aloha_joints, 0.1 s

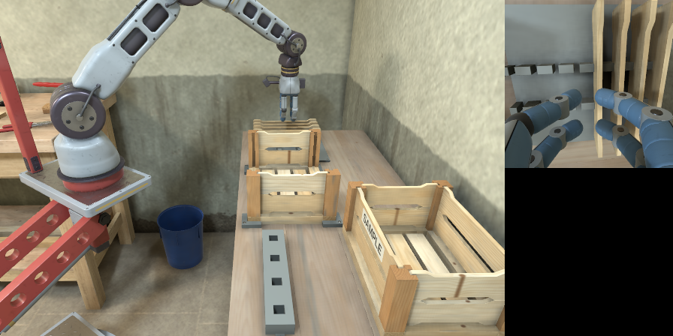R joints 28 42 81 6 55 -66, 887 -292 116, 8 5 -100, 82 56 9, 12, tips 18 -14 146, 18 14 146, -18 15 147, -18 -15 147. Torso joints 377. Base. Camera -168 -869 522, 73 51 -46, 57 -82 -1
[0.490, 0.732, 1.416, 0.104, 0.953, -1.146, 0.10, 0.018, -0.014, 0.146, 0.018, 0.014, 0.146, -0.018, 0.015, 0.147, -0.018, -0.015, 0.147, 0.377, 0.000, 0.000, 0.000]

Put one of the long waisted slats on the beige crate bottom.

[0.466, 0.786, 1.393, 0.115, 0.917, -1.130, 0.10, 0.018, -0.014, 0.146, 0.018, 0.014, 0.146, -0.018, 0.015, 0.147, -0.018, -0.015, 0.146, 0.377, 0.000, 0.000, 0.000]
